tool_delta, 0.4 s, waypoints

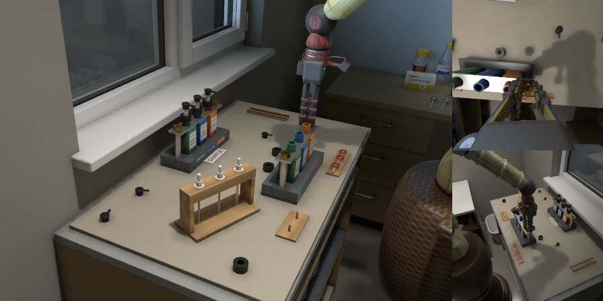R 258 498 1168, 0 100 0, 32 0 95, 23. Base. Camera 655, 2 47 88, 100 -3 0

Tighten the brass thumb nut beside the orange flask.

R499503500500500558515 B500500500
